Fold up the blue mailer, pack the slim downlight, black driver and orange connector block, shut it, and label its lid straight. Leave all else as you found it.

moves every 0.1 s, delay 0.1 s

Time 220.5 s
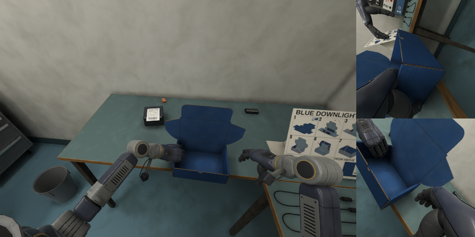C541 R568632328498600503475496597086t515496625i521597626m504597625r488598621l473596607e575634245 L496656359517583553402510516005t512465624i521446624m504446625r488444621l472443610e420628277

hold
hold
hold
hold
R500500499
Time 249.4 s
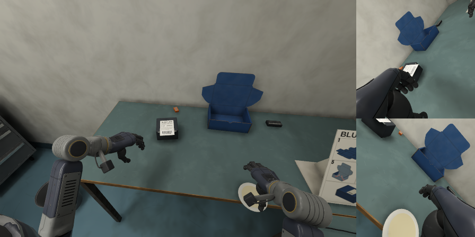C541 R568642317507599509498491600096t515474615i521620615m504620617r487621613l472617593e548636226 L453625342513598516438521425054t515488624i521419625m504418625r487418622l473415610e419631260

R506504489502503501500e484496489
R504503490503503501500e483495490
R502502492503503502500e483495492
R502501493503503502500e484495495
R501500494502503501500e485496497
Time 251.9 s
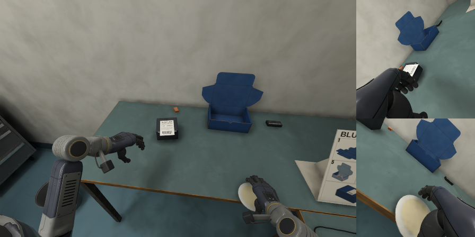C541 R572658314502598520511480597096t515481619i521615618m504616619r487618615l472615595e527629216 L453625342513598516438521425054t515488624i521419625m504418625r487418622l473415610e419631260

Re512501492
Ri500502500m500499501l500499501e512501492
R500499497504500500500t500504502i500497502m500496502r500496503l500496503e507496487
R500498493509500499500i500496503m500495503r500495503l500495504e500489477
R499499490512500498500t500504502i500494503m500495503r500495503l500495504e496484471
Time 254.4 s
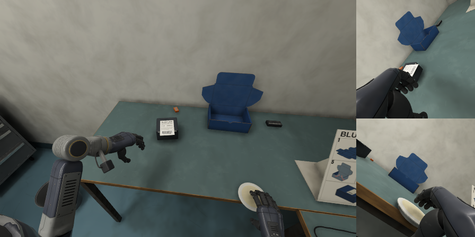C541 R571658307507572569508431572084t515491624i521591626m504589625r488590622l472598605e535614189 L453624343513598516438521425054t515488624i521419625m504418625r487418622l473415610e418631261

R500501500508500499500t500512500i500495500m500495500r500495500l500496502
R500501500509500499500t500511500i500494500m500495500r500495500l501492503e492505509
R500501499509500499500t500511500m500495500r500495500l501491503e498505506
R501501499509500499500t500511500i500495500m500495500r500495500l500490502e501505505
R501501500510500499500t500510500i500495500m500495500r500495500l500488501e503506506
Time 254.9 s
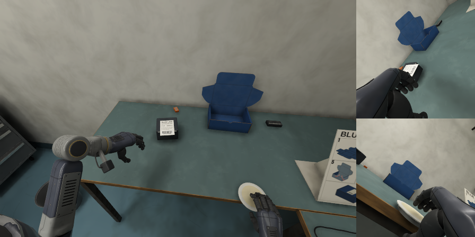C541 R571659307508561579507420560059t515508625i521582625m504582625r488582622l473589609e530616192 L454625343513598516438521425054t515488624i521419625m504418625r487418622l473415610e419631261

R500502500510500499500t500510500i500495500m500495500r500495500l500488500
R500502500511500499500t500509500i500495500m500495500r500495500l500491500e500508510
R500502500512500498500i500495500m500495500r500495500l500497500e504509510
R501502499512500498500i500495500m500495500r500495500l500496500
R501502498512500499500t500504500i500491500m500495500r500495500l500496500
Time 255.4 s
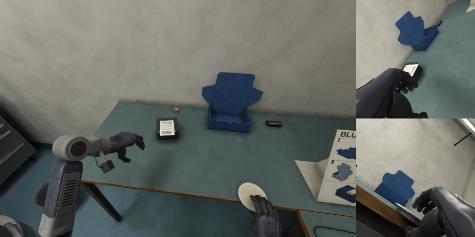C541 R571659308510542590505409542038t515521625i521574625m504574625r488574622l473575609e532621197 L454625343513598516438521425054t515488624i521419625m504418625r487418622l473415610e419631260

R500502498513500499500t500504500i500495500m500495500r500495500
R500502498512500499500t500505500i500495500m500495500r500495500l500496500
R500501498507500499500t500505500i500495500m500495500r500495500l500495500
R500499499t500505500m500495500r500495500
Rt500505500i500495500m500495500r500495500l500495500
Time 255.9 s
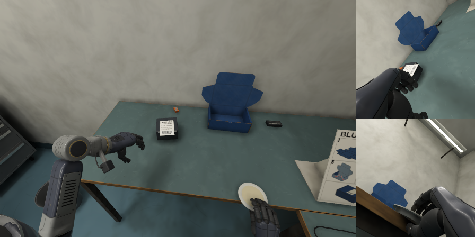C541 R571659307511525596503403525025t515527625i521566625m504567625r488567622l473569609e533626204 L453625342513598516438521425054t515488624i521419625m504418625r487418622l473415610e419631260

Rt500505500i500495500m500495500r500495500l500495500
Rt500505500i500495500m500495500r500495500l500495500
Rt500506500i500495500m500495500r500495500l500494500
R500497499t500502499i500499499m500499499r500494500l500494500
R500493499t501510496i500495498m500498498r500495500l500495500
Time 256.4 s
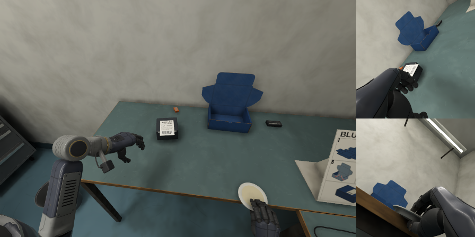C541 R571659307511525596503403525013t515532626i521560626m504560626r488559622l473560610e533626204 L453625343513598516438521425054t515488624i521419625m504418625r487418622l473415610e419631260

R500487499t502519493i500492497m500496498r500497499
R500485499t502524491i500489496m500495498r500497499e500495492
R500490499t501521492i499488496r500496498
Ri499487495m500495498
Rt500519493
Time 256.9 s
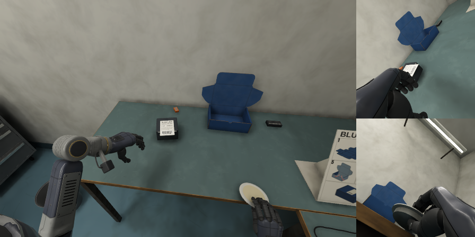C541 R571654307511525596503403525010t516535624i521560626m504559625r487557622l473557610e532624201 L453625343513598516438521425054t515488624i521419625m504418625r487418622l473415610e419631261

R500499500501500500500
hold
hold
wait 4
R495495501500492500500e501502502
R489491504500484500500e502504506
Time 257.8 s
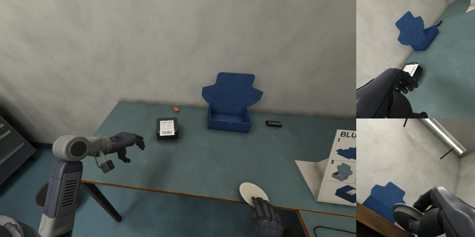C541 R571654308511525596503403525009t516535624i521560626m504559625r487557622l473557610e532624202 L453625342513598516438521425054t515488624i521419625m504418625r487418622l473415610e419631260

R487489506500482500500e505506507
R487490506499482500500t499518493e510506505
R487490505499481499500e515506504
R487489505500482499500e517507505
R487489506500482500500
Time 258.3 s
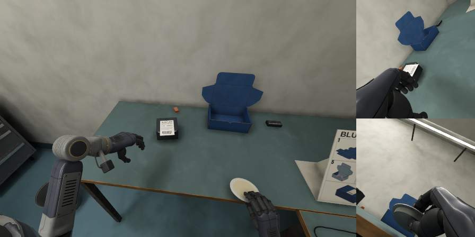C541 R563649311479526594494404526010t516535624i521560626m504559625r487556622l473557610e536627204 L453625342513598516438521425054t515488624i521419625m504418625r487418622l473415610e419631260

R486489507500482500500
R486489507499482500500
R487489507499482500500
R487487510498484498500
R487485515495487496500t498518494r501496498
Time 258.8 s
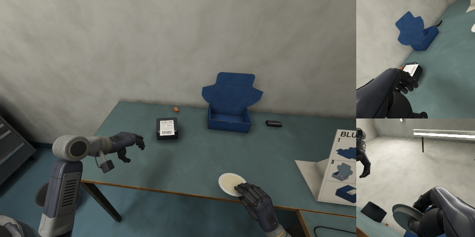C541 R554643314448528581485404523010t516535624i521560625m504559625r487556622l473557610e544631211 L453625342513598516438521425054t515488624i521419625m504418625r487418622l473415610e418631260

R488480522491490493500
R489476527489493489500
R490474529488495488500
R489475529488496488500
R489475530488496488500
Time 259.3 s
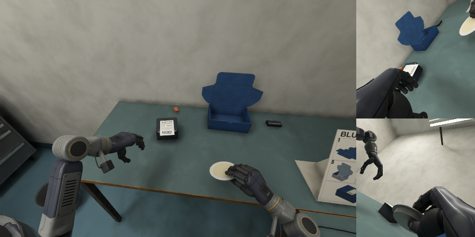C541 R547633326441549564465413535010t515534624i521560625m504559625r488556621l473557610e548636223 L453625342513598516438521425054t515488624i521419625m504418625r487418622l473415610e419631260

R489475530487496488500
R489475529487496488500
R490477527488496489500
R495486516493498494500
R499495504
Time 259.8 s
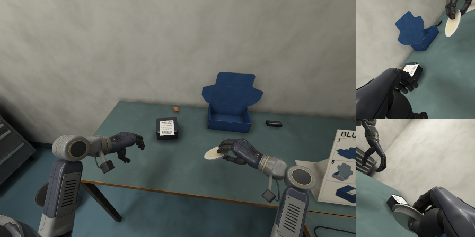C541 R541622341450573546446432548010t515534624i521560625m504559625r488556621l473557610e549637252 L453625342513598516438521425054t515488624i521419625m504418625r487418622l473415610e419631260

R501499498500500500500
hold
hold
hold
B505498500
